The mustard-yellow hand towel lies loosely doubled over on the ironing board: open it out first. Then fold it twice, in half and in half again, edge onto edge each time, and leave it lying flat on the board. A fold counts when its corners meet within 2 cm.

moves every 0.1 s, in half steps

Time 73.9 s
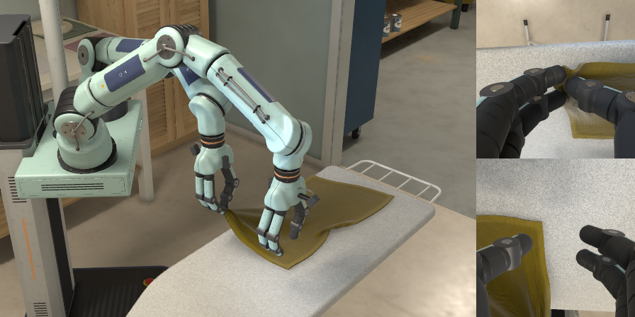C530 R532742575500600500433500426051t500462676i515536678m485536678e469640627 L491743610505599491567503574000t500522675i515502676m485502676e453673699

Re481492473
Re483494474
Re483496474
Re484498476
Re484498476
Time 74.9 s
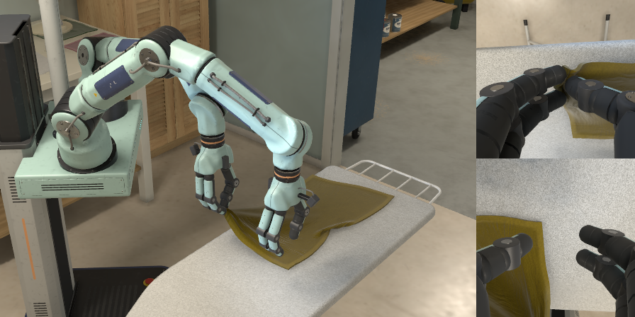C530 R532742574500600500433500426051t500462676i515536678m485536678e460638614 L491743610506599491567503574000t500522675i515502676m485502676e453673699

Re487502477
Re487504477
Re487504477
R498504507
R501514525501500497500e493498494
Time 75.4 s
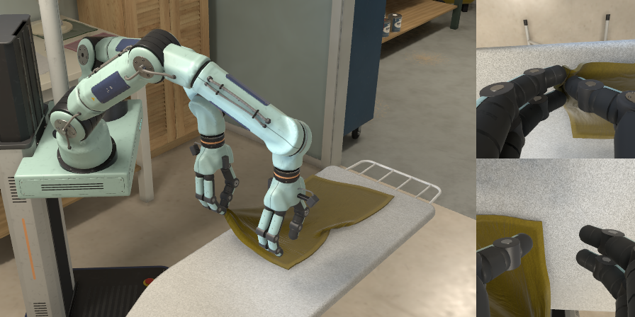C530 R532743575500600500433500426051t500462676i515536678m485536678e457639609 L491743610506599491567503574000t500522675i515502676m485502676e453673699

R507526540
R507532540501500497500
R508536538
R509540533502500499500
R510544526
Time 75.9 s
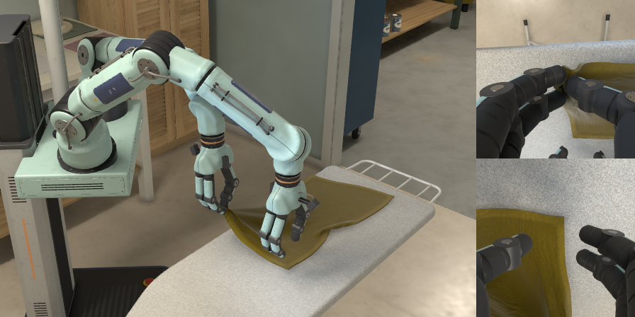C530 R534753585501600502433502426051t500462676i515536678m485536678e459640610 L491743610506599491567503574000t500522675i515502676m485502676e453673699

R512548519
R510546513
R505540507
R501532502
R499526498
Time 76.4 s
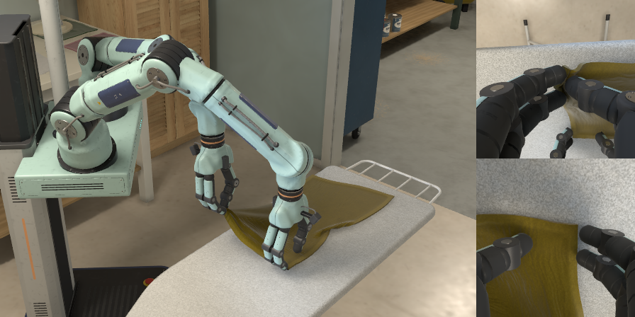C530 R536764588501600502433502426051t500462676i515536678m485536678e464646610 L491743610506599491567503574000t500522675i515502676m485502676e453673699

R499516498
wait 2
Rt500501501i500501500
hold
Rt500502500i500497500m500497500
R498504501t500505500i500495500m500495500
Rt500506500
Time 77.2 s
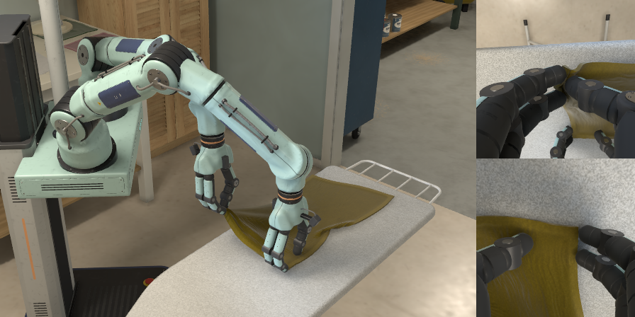C530 R536765587502600502433502426049t500463677i515534678m485534678e464647610 L491743610506599491567503574000t500522675i515502676m485502676e453673699

Ri500495500m500495500
Rt500506500i500495500m500495500
Rt500501499i500495500m500495500
Ri500495500m500495500
R497506497i500495500m500495500
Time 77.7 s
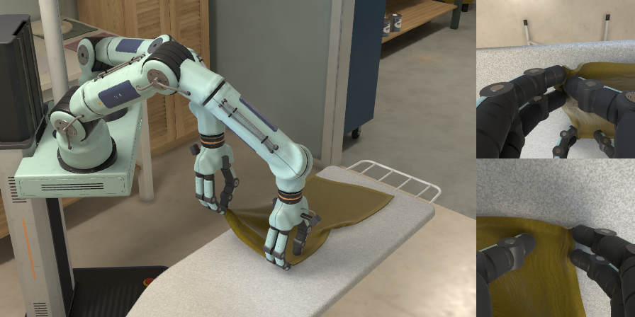C530 R536765588502600502433503426040t500466677i515527678m485528678e464647610 L491743610506599491567503574000t500522675i515502676m485502676e453673699

Ri500495500m500495500
R500504500t500500501i500495500m500495500
Ri500495500m500495500
R498504501i500495500m500495500
Rt500499500i500495500m500495500
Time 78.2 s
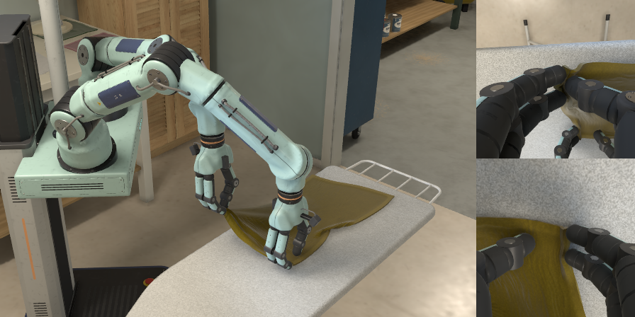C530 R536765587502600502433503426033t500465677i515520678m485521678e464647610 L491743610506599491567503574000t500522675i515502676m485502676e453673699

Ri500495500m500495500
Ri500495500m500495500
Ri500495500m500495500
Ri500495500m500495500
Ri500495500m500495500
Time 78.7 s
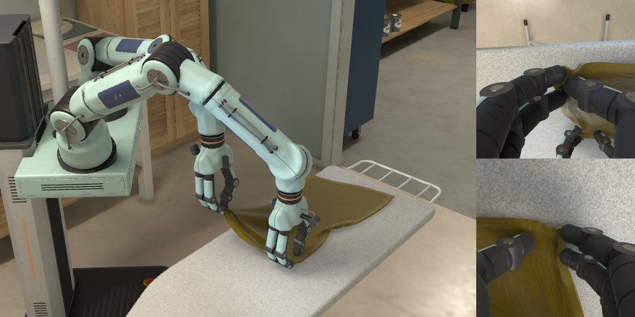C530 R536765587502600502433503426028t500464677i515514678m485515678e464647610 L491743610506599491567503574000t500522675i515502676m485502676e453673699

Ri500495500m500495500
R500506500i500495500m500495500
Ri500494500m500495500
R498504501i500494500m500495500
Ri500495500m500494500
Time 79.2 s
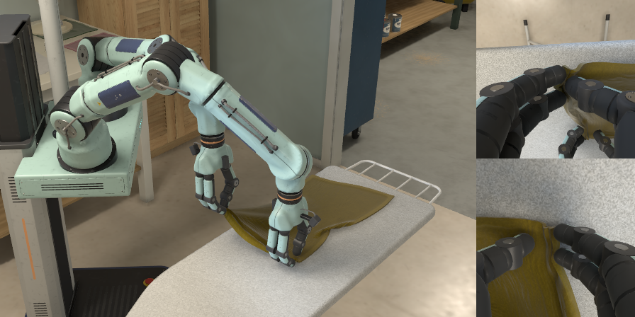C530 R536765587502600502433503426020t500464677i515506678m485508678e464647610 L491743610506599491567503574000t500522675i515502676m485502676e453673699

Rm500494500
Rt500510498i500493497m500494497
Rt500522494i500485493m500487493
Rt500532488i500479487m500480488
R497504499t500528489i500482489m500482490
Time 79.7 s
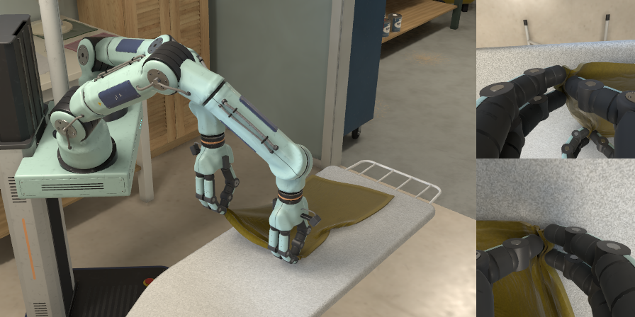C530 R536765588502600502433503426000t500475674i515496675m485497674e464647610 L491743610506599491567503574000t500522675i515502676m485502676e453673699

Ri500484491m500485492
hold
hold
Rm500485492
hold
hold
hold
Rt500523491
hold
R498504501
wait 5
R497492497
R497480493499500503500 L497498499
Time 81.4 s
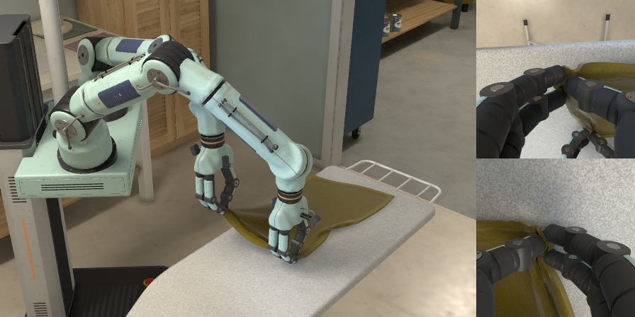C530 R536765587502600502433503426000t500476674i515497675m485497675e464646610 L491743610506599491567503574000t500522675i515502676m485502676e453673699

R495462487497500503500 L495498498502500499500
R493448483m500484492
R491442478498500501500 L493498498
R488446475 L493498498
R486450471t500523490 L494496496
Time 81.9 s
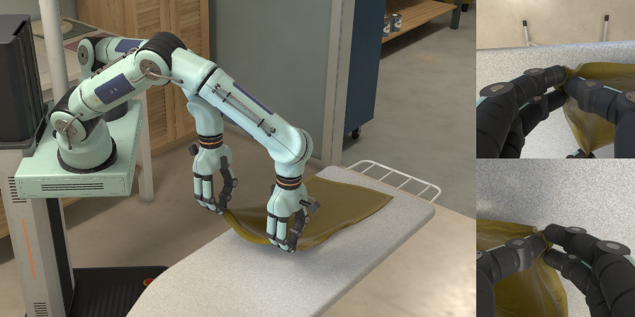C530 R534751582500600500433500426000t500476674i515496675m485496675e460641611 L490742610506599492567502574000t500522675i515502676m485502676e452674698

R485452467 L493492494498500501500
R482454464 L491488493
R479458463 L491486493497500499500
R476460460 L487484488497500499500
R473464459 L485482484496500500500
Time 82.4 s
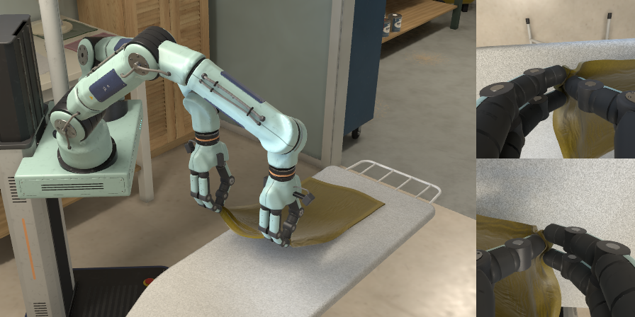C530 R528740572500600500433500426000t500476674i515496675m485496675e455637609 L488739607506599490567503574000t500522675i515502676m485502676e451672697

R469466460 L478478476495500498500
R468468461 L472474472494500496500
R466470464 L465472466492500497500
R466474464 L465472465490500497500
R471480471 L468474468492500497500
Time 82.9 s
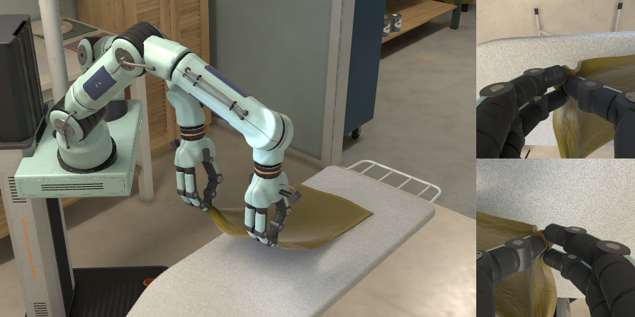C530 R520732562500600500433500426000t500476674i515496675m485496675e449634606 L480733599509598483567506574000t500522675i515502676m485502676e446669695

R476486477 L475478474493500498500
R483490483 L481484479
R487494488 L488488485496500500500
R493496494 L493494492
hold
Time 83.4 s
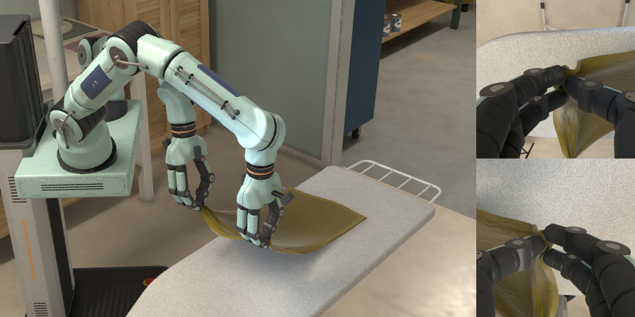C530 R516730558500600500433500426000t500476674i515496675m485496675e446633605 L476730595510598480567508574000t500522675i515502676m485502676e443668693

hold
hold
hold
hold
hold
hold
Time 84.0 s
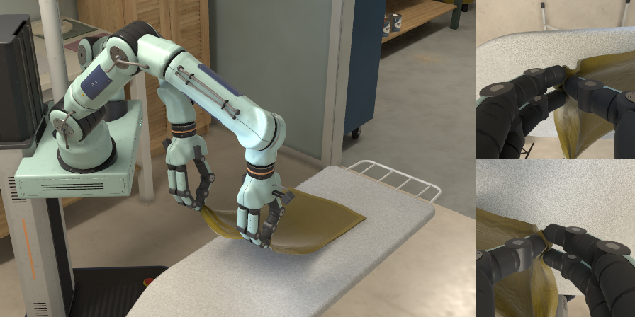C530 R517730558500600500433500426000t500476674i515496675m485496675e446633605 L476730595510597480567508574000t500522675i515502676m485502676e443668693

hold
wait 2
R489496489 L493500494
R480494478498502501500 L487500488497502499500
R476494471 L483498485
R479496474 L486496486497500499500
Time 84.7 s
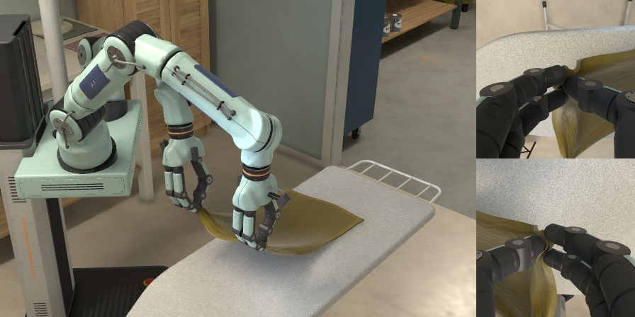C530 R514730555500600499433500426000t500476674i515496675m485496675e445632604 L475730593510597479568509573000t500522675i515502676m485502676e442668692

R487496484 L492500490497500499500
L497500497
R500498500
hold
hold
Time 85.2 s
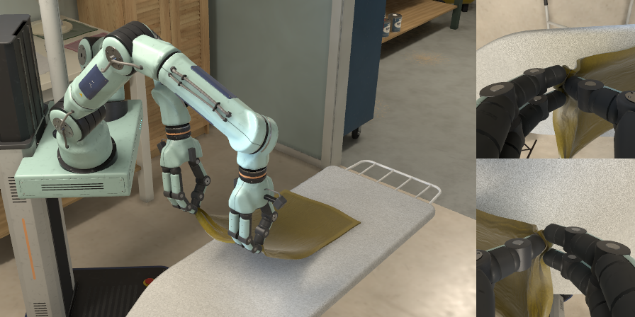C530 R512730553500600499433499426000t500476674i515496675m485496675e444632603 L474730592511597478568509573000t500522675i515502676m485501676e442668692

hold
hold
hold
hold
hold
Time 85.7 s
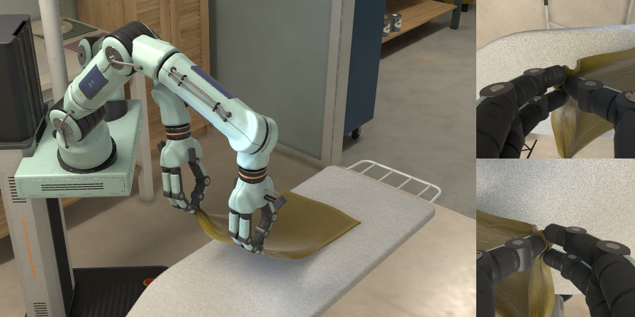C530 R512730553500600499433499426000t500476674i515496675m485496675e444632603 L473730592511597478568509573000t500522675i515502676m485501676e442668692

hold
hold
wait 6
R511492513 L508492510
R525486526 L519484521503500501500
R543478543500498500500 L534476536504498500500
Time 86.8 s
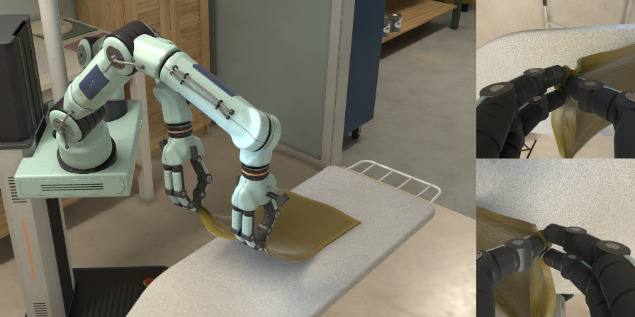C530 R514728555500600499433500426000t500476674i515496675m485496675e445632605 L475728593510597479568509573000t500522675i515502676m485501676e443667693

R554474554 L542474548505498502500
R559474563e526506518 L549472554507500502500
R560474565 L553470559507500502500
R557474563502500499500 L554474560507500502500
R557474563 L555474564508500503500
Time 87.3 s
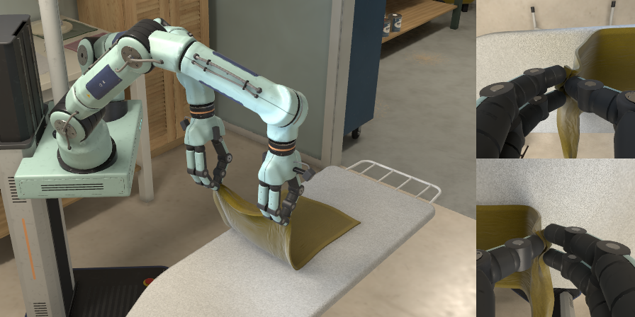C530 R529722571500600500433500426000t500476674i515496675m485496675e452633610 L489721608509598484567506574000t500522675i515502676m485501676e450661701

R558480565 L558480565508500503500
R557488563 L558488565510500503500
R552512561 L554512560510500503500
R551534557 L550534556510500505500e530524516
R546554551 L546554551510500505500
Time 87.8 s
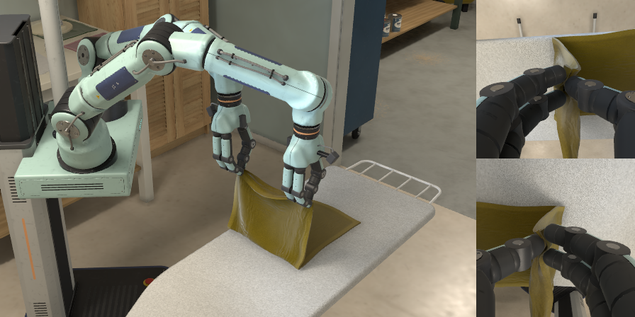C530 R544722587500600500433500426000t500476674i515496675m485496675e462638617 L503722624506599492567502574000t500522675i515502676m485502676e457662708

R544562547 L544562547509500505500
R540564547 L542562546507500506500
R542560548 L542560548506500504500
R542560548 L543562550505498502500
R542560546 L542560546505500502500
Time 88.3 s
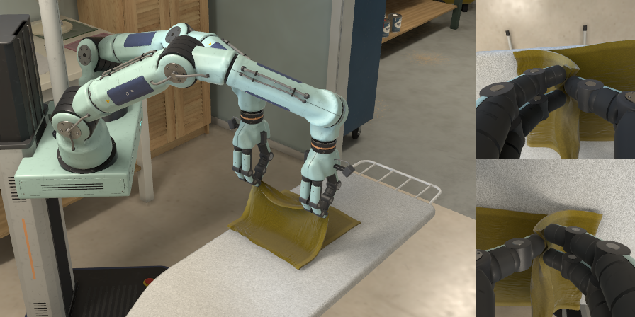C530 R556739600499600500433500426000t500476674i515496675m485496675e473648622 L515739637502600498567500574000t500522675i515502676m485502676e465670713

R536554542 L535554540503500503500
R530544533 L530546531
R520532524 L520532524
R515522516 L513522516502500499500
R507512508 L506512510
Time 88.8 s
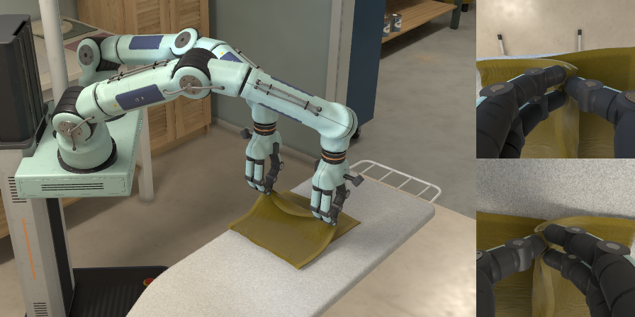C530 R563750608500600500433500426000t500476674i515496675m485496675e479657626 L522750645500600499567500574000t500522675i515502676m485502676e470675717

hold
hold
hold
hold
R505504507 L504504505
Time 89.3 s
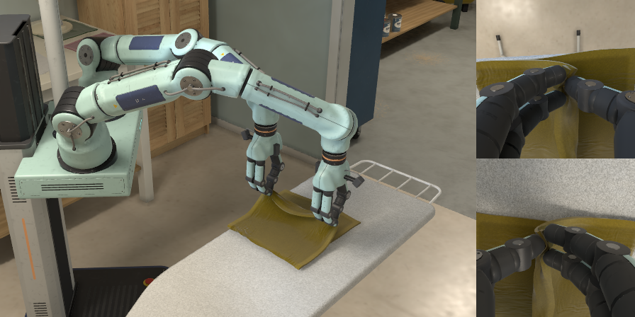C530 R563751608500600500433500426000t500476674i515496675m485496675e480657626 L523751646501600500567500574000t500522675i515502676m485502676e470675717

R510510515 L509510512
R516516524 L514518520501500502500
R520520529 L519522527
R523524532 L522524528
R525526531 L523524530
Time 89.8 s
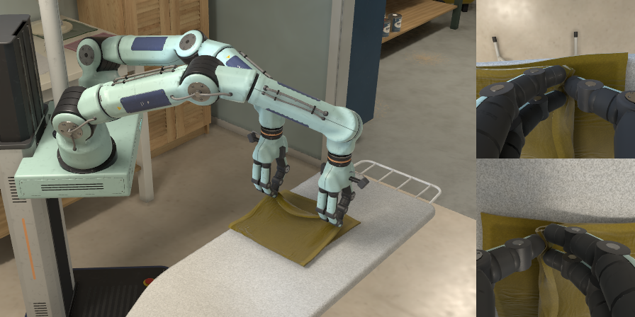C530 R568756615500600500433500426000t500476674i515496675m485496675e483663630 L527756651500600500567500574000t500522675i515502676m485502676e473677721

R526526528 L522526528e517516526
R524524527 L524526527
R520520522 L520520522
R515514516 L516512518500500500500
R507506508 L508506510
